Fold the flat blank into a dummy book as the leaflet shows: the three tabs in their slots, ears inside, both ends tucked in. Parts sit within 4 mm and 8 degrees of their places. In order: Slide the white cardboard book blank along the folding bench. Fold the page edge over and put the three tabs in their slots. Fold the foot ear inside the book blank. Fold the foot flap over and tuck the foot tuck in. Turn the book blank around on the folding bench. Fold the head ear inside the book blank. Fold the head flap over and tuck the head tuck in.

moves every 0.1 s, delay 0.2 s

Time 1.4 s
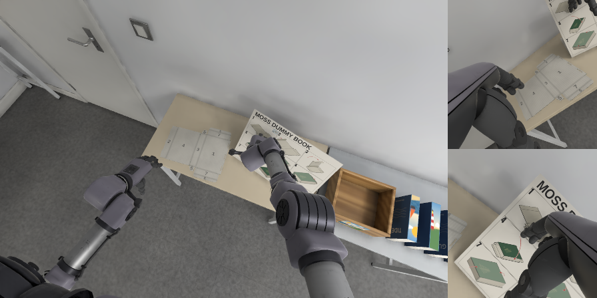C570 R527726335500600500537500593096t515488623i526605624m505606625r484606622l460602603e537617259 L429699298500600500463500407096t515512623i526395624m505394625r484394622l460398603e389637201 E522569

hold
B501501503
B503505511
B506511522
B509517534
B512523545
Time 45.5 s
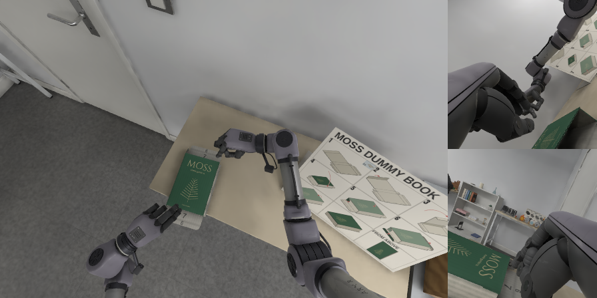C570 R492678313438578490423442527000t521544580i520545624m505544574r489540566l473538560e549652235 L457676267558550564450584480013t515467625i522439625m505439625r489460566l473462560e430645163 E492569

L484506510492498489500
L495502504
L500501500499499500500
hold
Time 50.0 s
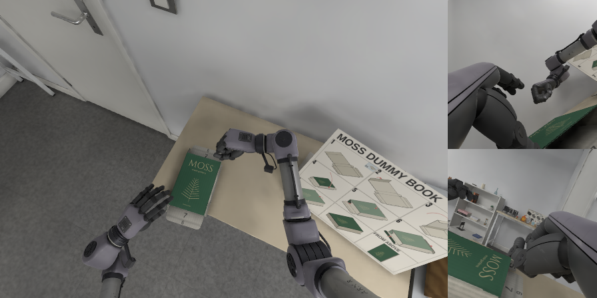C570 R491678313438578490423442527000t535565602i522542564m505540564r489538558l473536555e549652236 L450678271565547559465588468096t515513623i526395625m505394626r484394622l460399604e429647168 E492569

B511482567
B513481574
B513480575
B513480575
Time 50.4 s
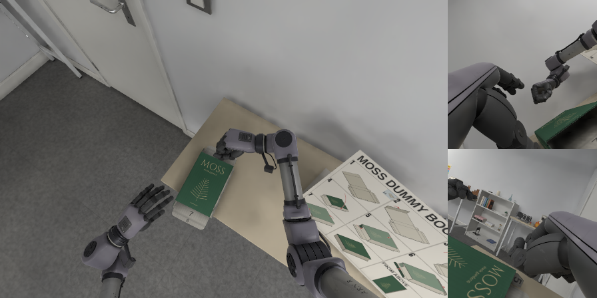C570 R491678313438578490423442527000t535565602i522542564m505540564r489538558l473536555e549652237 L450678271565547559465588468096t515513623i526395625m505394626r484394622l460398603e429647167 E492569

B513481574
B512483567
B510485560
B508487549
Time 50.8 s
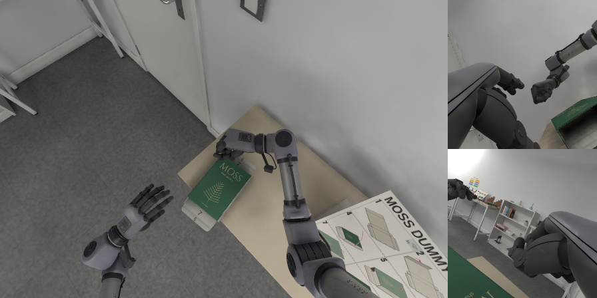C570 R491678313438578490423442527000t535565602i522542564m505540564r489538558l473536555e549652236 L450678271565547559465588468096t515513623i526395625m505394626r484394622l460398603e429647167 E492569

B506490538
B504494523
B502498509
hold
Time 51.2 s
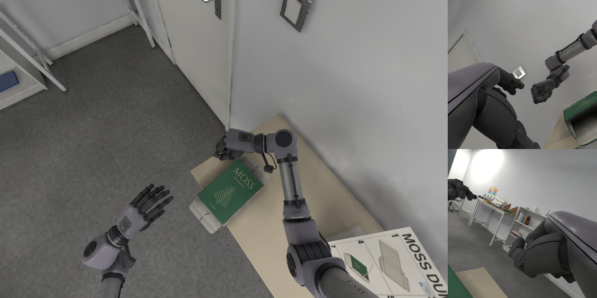C570 R491678314438578490423442527000t535565602i522542564m505540564r489538558l473536555e549652235 L450678271565547559465588468096t515513623i526395625m505394626r484394622l460398603e428647168 E492569

hold
hold
hold
R500500499 Lt500499500
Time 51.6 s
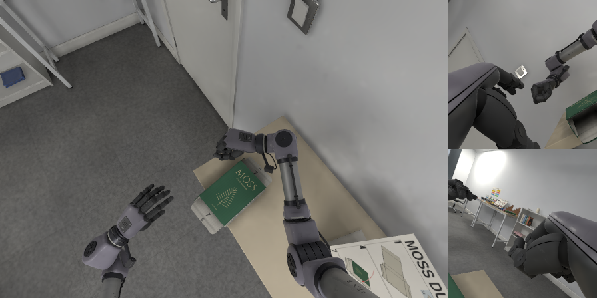C570 R491678313438578490423442527000t535565602i522542564m505540564r489538558l473536555e549652235 L450678271565547559465588468096t515513623i526395625m505394626r484394622l460398603e428647168 E492569

R502499492501499499500 L503503502t500496501i500503501m500504500r500503500l501502501
R505498485502498498500 L507506503t500493502i499506501m500507500r501507500l501505503
R507500481501499498500 L509507504t500491501i499509501m500510500r501510500l502507504
R507502480499500498500 L509507504t500489501i499510500m500510500r501510500l501506503
